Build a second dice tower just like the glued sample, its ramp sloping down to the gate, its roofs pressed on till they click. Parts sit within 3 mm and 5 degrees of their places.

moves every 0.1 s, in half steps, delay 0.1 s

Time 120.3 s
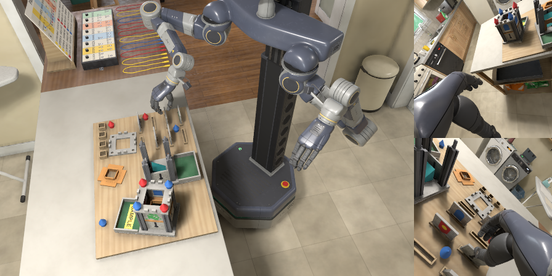C550 R446778525500600500407500462020t515529624i521565626m504564626r487565622l473567610e435712604 L574737430500600500574500567096t515512623i521394624m504394625r487393622l472396602e632749464

R500518512
R501508506500502500500
hold
hold
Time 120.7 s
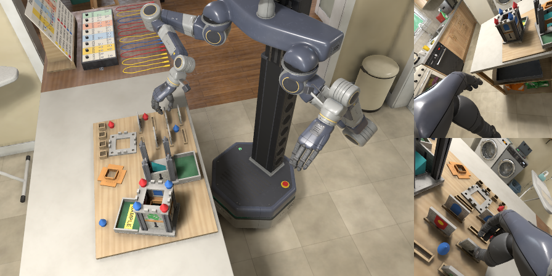C550 R446780527500600500406500465020t515529624i521565626m504564626r487565622l473567610e435714605 L574737430500600500574500567096t515512623i521394624m504394625r487393622l472396602e632749464

hold
R500508500
R500518500e495504493
R500526500
R502530502
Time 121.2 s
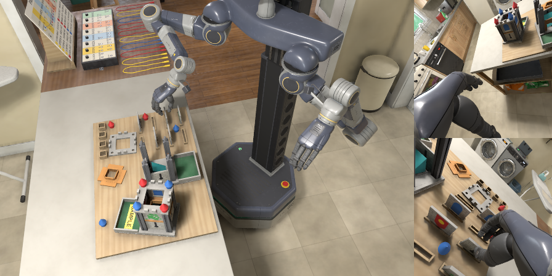C550 R446784526500600500406500465020t515529624i521565626m504564626r487565622l473567610e435715604 L574737430500600500574500567096t515512623i521394624m504394625r487393622l472396602e632749465

R502526502
R500514502
R502506502
R502502502
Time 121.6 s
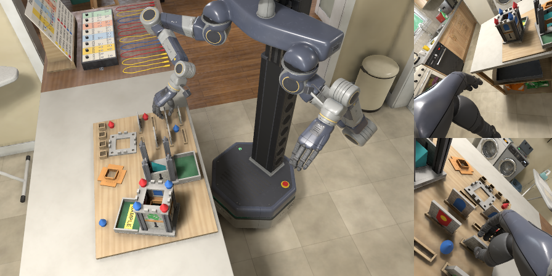C550 R446787527500600500406500465020t515529624i521565626m504564626r487565622l473567610e435718603 L574737430500600500574500567096t515512623i521394624m504394625r487393622l472396602e632749465

hold
Rt500505500i500494500m500495500r500495500l500495500
Rt500506500m500494500r500494500l500494500
Ri500493500m500494500r500494500l500494500
